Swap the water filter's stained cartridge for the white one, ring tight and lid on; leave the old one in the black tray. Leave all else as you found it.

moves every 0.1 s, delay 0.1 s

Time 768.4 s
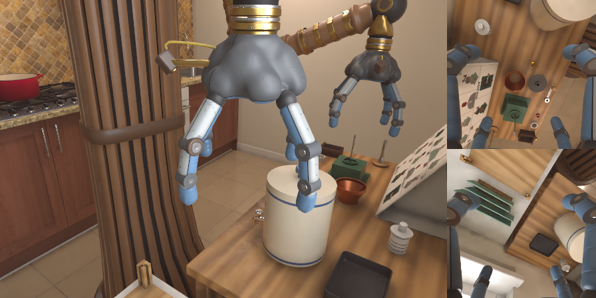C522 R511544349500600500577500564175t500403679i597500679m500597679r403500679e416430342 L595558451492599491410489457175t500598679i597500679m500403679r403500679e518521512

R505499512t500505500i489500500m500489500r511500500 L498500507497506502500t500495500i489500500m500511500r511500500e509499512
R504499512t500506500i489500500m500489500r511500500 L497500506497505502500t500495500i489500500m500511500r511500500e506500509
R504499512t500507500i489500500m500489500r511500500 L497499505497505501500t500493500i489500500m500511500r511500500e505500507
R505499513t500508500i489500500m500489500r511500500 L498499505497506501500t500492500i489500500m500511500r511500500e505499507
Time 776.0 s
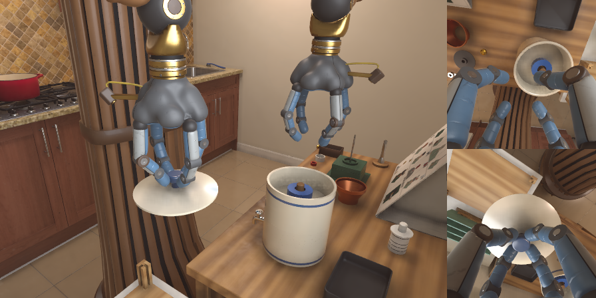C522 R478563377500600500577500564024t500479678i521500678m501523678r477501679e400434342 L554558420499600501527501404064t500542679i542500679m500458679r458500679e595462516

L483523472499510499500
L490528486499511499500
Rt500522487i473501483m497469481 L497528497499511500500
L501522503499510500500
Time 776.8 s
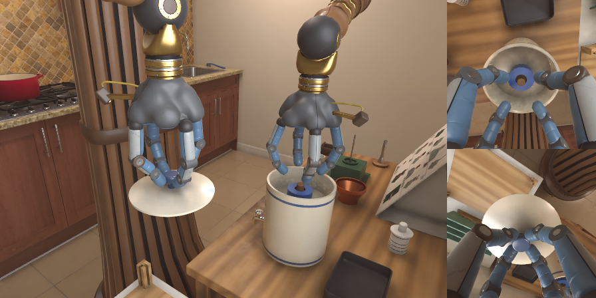C522 R478562377500600500577500564024t500479678i521501678m500523678r477501679e399433342 L548575410500600501499501400064t500542679i542500679m500458679r458500679e589467498

hold
L500499502
hold
R500498502t501522486
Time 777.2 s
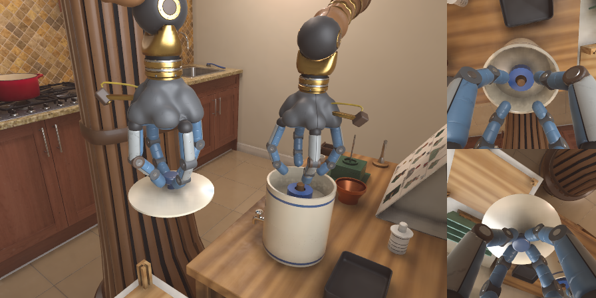C522 R477563377500600500577500564024t500479678i521501678m500523678r477501679e399433342 L548575410500600500499500400064t500542679i542500679m500458679r458500679e589467499

R501498502 L501499503
hold
hold
hold
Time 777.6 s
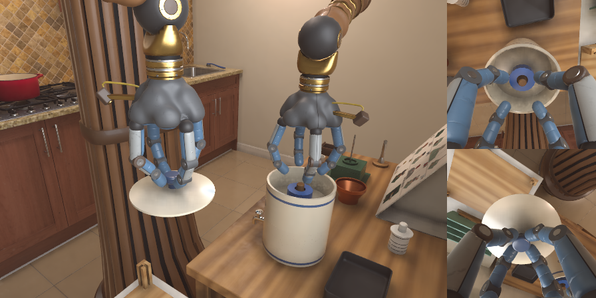C522 R478563377500600500577500564024t500479678i521501678m500523679r477501679e399434342 L548575410500600500499500400064t500542679i542500679m500458679r458500679e589467499

L499508501500502500500
L498516501500505500500
Rt501522486i474501484 L498518502500506500500
L499516502500506500500
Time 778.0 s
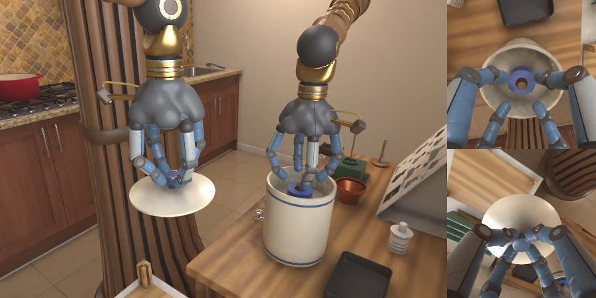C522 R478563377500600500577500564024t500479678i521501678m500523679r477501679e399434342 L548579410500600501494501400064t500542679i542500679m500458679r458500679e588468498

L500514502499505500500
L500512502499505500500
L500511502500506500500
L499509501500505500500t500497500i498500500m500502500r502500500
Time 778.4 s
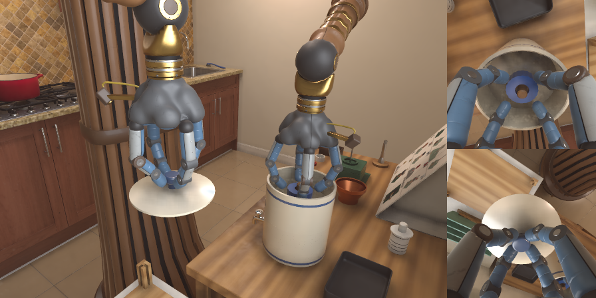C522 R478563377500600500577500564024t500479678i521501678m500523679r477501679e399434342 L548586410500600500485500401064t500542679i542500679m500458679r458500679e586470497

Rt501523486m497469480r532500479 L499504501499503500500t500495500i496500500m500504500r504500500
Lt500495500i496500500m500504500
L500499502t500495500i496500500m500504500r504500500
L500500502t500500499i501500500m500504500r505500500
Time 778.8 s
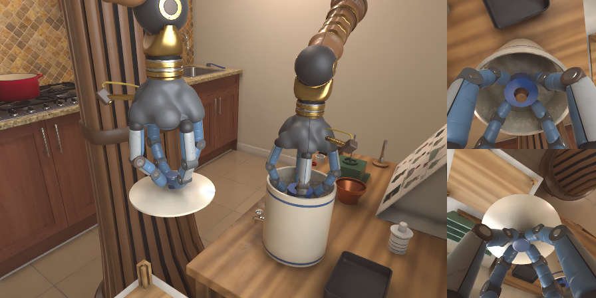C522 R478563377500600500577500564024t500479678i521501678m500523679r477501679e399434342 L548588410500600500481500402057t500538680i539500679m500462679r462500679e586471497

Lt500501499i501500500m500500501
Lt500494498i493500498m500506498r505500498
Lt500484494i479500492m500518492r517500492
Lt500475489i467500484m500530484r529500485
L500499502500499500500t500474488i465500482m500533482r532500483
Rt501523486i475501485 L500499502500493500500r532500483
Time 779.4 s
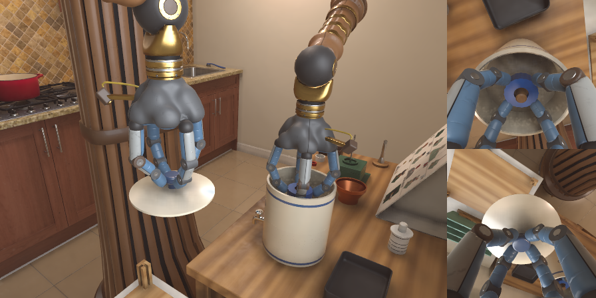C522 R478563377500600500577500564024t500479678i521501678m500523679r477501679e399434342 L548588410500600500481500402053t500536679i537500678m500464678r465500678e585471497

L500499502500486500500
L500498502500477500500
L500498502501468500500i467501483
L499499502501458500500
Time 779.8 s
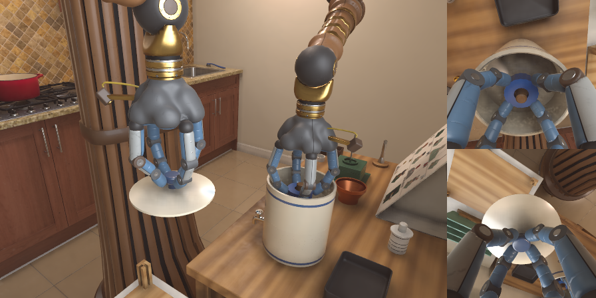C522 R478563377500600500577500564024t500479678i521501678m500523679r477501679e399434342 L548588410499600500509500400052t500536678i537499678m499464678r465500678e583476500

L499499502500451499500
Rt501523486m496469481 L499498503500448499500
Rt501523486 L500498503500447500500
Rt501523486 L499499503501448500500
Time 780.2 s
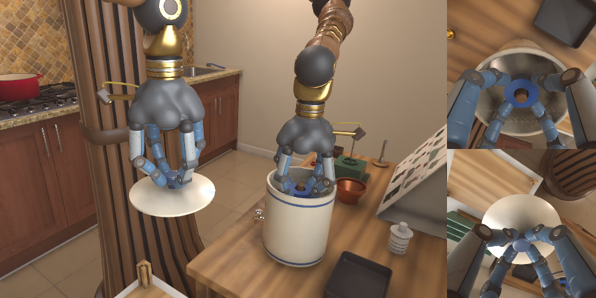C522 R478563377500600500577500564024t500480678i521501678m500523679r477501679e399434342 L548588410500600500575500433052t500536679i536499678m499464678r465500678e576488507

Rt501523485 L499499503501448500500i467502483m502533483
Rt501523485 L499498502500447500500
Rt501523485r532500479 L499498503500447500500e474523506
Rt501523486i476500486 L499499503500448500500
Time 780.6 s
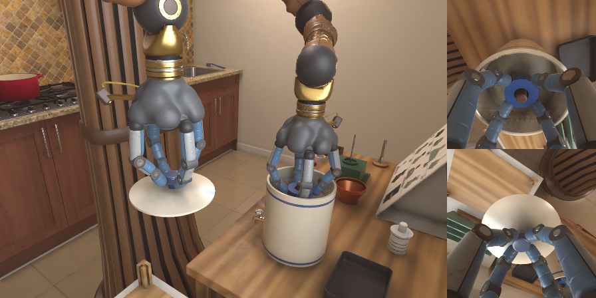C522 R478563377500600500577500564024t500480678i521501678m500523679r477501679e399434342 L548588410500600500600500498052t500536679i536499678m499464678r465500678e568497511

Rt501523486 L499499503501448500500
Rt501523486 L499498503501448500500
Rt501523485 L499499502500448500500
Rt501523485 L498499502500448499500i467503483m503534482
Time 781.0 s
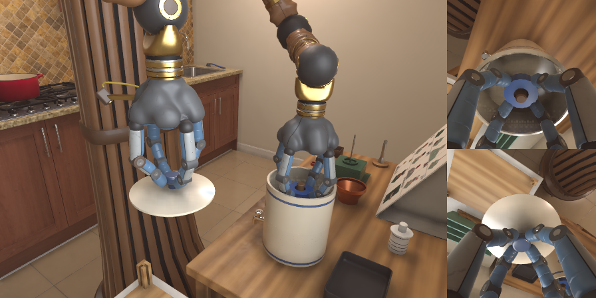C522 R478563377500600500577500564024t500480678i521501678m500523679r477502679e399434342 L548588410500600500571500571052t500535678i536499678m499464678r465500678e554507514

Rt501523485i476501486 L498498502500448499500e470515496
Rt501523485 L499499502500448500500
Rt501523485 L499499502500448500500
Rt501523486 L498498502500447500500e475509494
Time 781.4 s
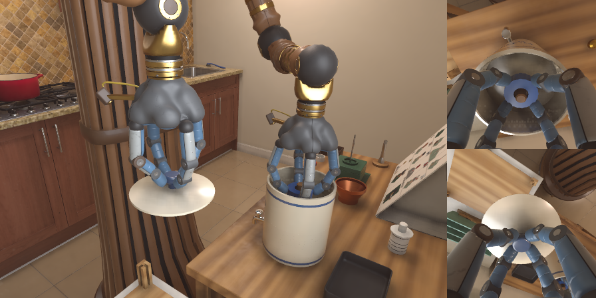C522 R478563377500600500577500564024t500480678i521502678m500523679r477502679e399434342 L548588410499600500488500599052t500535678i537500678m500464678r465499678e536516514

Rt501523486 L498498502500447499500
Rt502523485 L498499502500448499500
Rt502523485 L499499502500448500500e486504494
Rt502523486 L499498502500449500500
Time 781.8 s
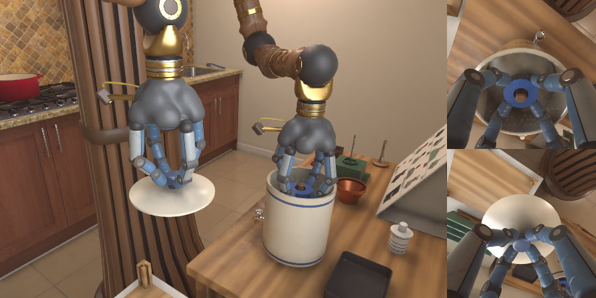C522 R478563377500600500577500564024t500480678i521502678m500523679r477502679e399434342 L548588410500600500420499559052t500535678i537500678m501464678r465499678e526519513

Rt502523486 L499498502500450499500
Rt502523486m496468480 L499499502500450499500
Rt502523486i476501487 L499499501500451499500t500480490i471501485m500529485r527502486e496500496
Rt502523486 L499498502500452500500t500491497i487501495m500513495r512501495
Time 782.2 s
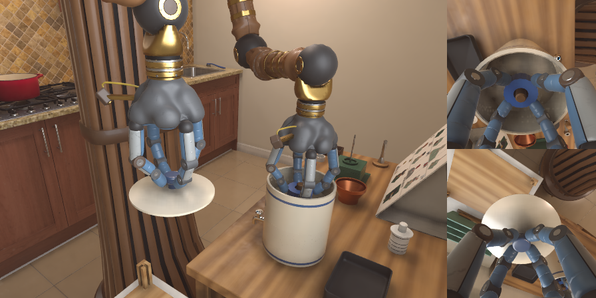C522 R478563377500600500577500564024t500480678i521502678m500523679r477502679e399434342 L548587410500600500400500495052t500536679i537500678m501464678r465499678e521520512

Rt502523486 L500499502500453500500t500501500i500500501m501500500r500500501
Rt502523485 L500498502500465499500t500501500i501500500m500499500r499500500
Rt502523485r533500479 L500498502500485499500t500501500i501500500m500498500r498500500
Rt502523485 L500498501500510500500t500501499i501500499m500498499r498500499
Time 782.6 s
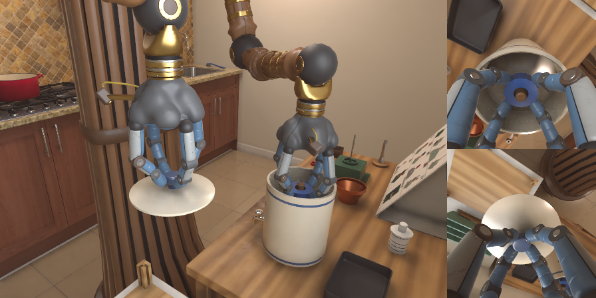C522 R478563377500600500577500564024t500480678i521502678m500523679r477502679e399434342 L548587410500600500426500433057t500538679i540500680m501462679r463499679e518521511

Rt502523485 L500498501500533500500t500503499i502500499m500497499r497500499e511497500
Rt502523485 L500499502500545500500m500497500
Rt502523485 L501500502500549500500t500502500i502500500m500498500
Rt502523485 L500500502500550501500t500501500r498500500e515496501
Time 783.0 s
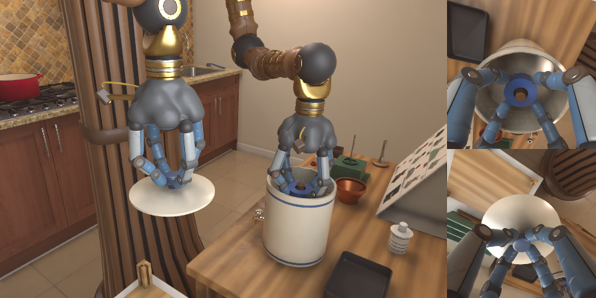C522 R478563377500600500577500564024t500480678i521502678m500523679r477502679e399434342 L548587410500600500405500469062t500540678i541500678m501459678r461499678e520520511

Rt502523485r532501479 L500499502500549501500r498500501
Rt502523485i477501486 L501499502500549500500m499500500r498501501
Rt502523486 L500499501500550500500m499500501e519495501
Rt502523486 L499499502500549501500
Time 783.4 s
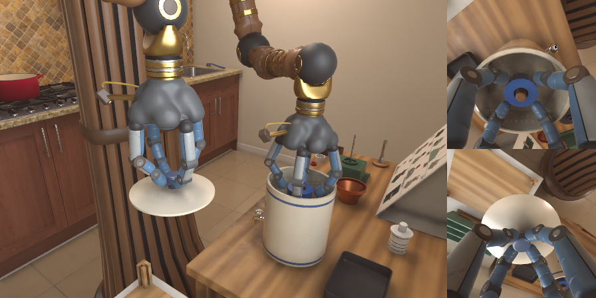C522 R478563377500600500577500564024t500480678i521502678m500523679r477502679e399434342 L548587410500600500410500544064t500541678i542500679m501458678r459499678e525519513

Rt502523486 L501499502500549501500e524492501
Rt502523486 L500499502500549500500t500501501
Rt502523486 L501499502500549500500e529489501
Rt502523485 L500499502500549501500
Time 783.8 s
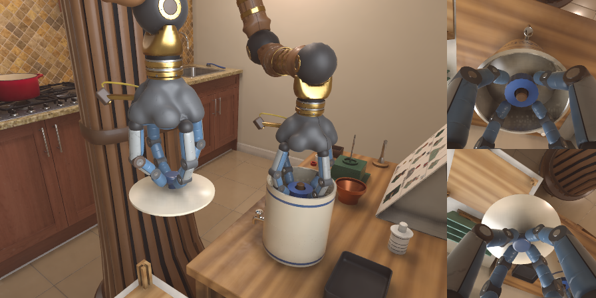C522 R478563377500600500577500564024t500480678i521502678m500524679r477502679e399434342 L548587410501600500467500594064t500542678i542500679m500458679r458500679e533517514

Rt502523485i477501487 L500499502500549501500
Rt502523485 L500499502500550501500e535483498
Rt502523485 L500499501500550501500
Rt502523485 L500499502500549501500
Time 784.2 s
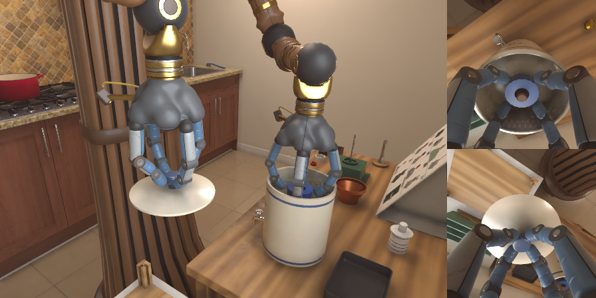C522 R478563377500600500577500564024t500480678i521502678m500524679r477502679e399434342 L548587410500600500551500586065t500542679i542500679m500458679r458500679e551509515

Rt502523485 L500499501500549501500
Rt502523485m496468479 L500499501500549500500
Rt502523485 L500499502500549500500e532474490
Rt502523485 L500499502500549501500
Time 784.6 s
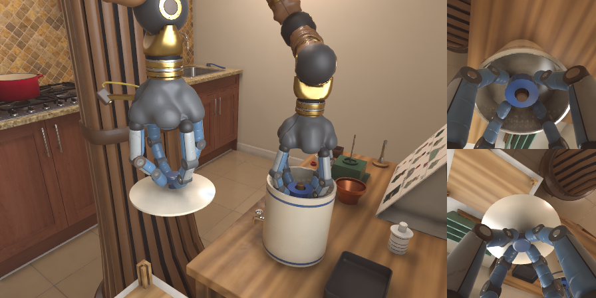C522 R478563377500600500577500564024t500480678i521502678m500524679r477502679e399434342 L548587410501600500597499526064t500542679i542500679m500458679r458500679e565499512

Rt502523485 L500498501500549501500
Rt502523485 L500498501500549501500
Rt502523485 L500499501500549501500
Rt502523485 L500499501500549501500
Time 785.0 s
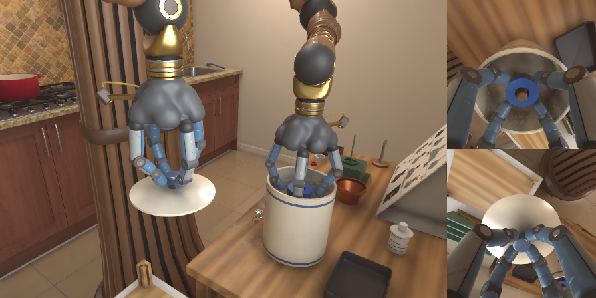C522 R478563377500600500577500564024t500480678i521502678m500524679r477502679e399434342 L548587410501600501587500452064t500542679i542500679m500458679r458500679e576488507

Rt502523485 L500500502500549501500
Rt502523485 L500500502500549501500t500494499i496500500m500506499r504500500
Rt502523485 L500499501500549501500
Rt502523485 L500499501500538501500t500494500i495500500m500505500r505500500
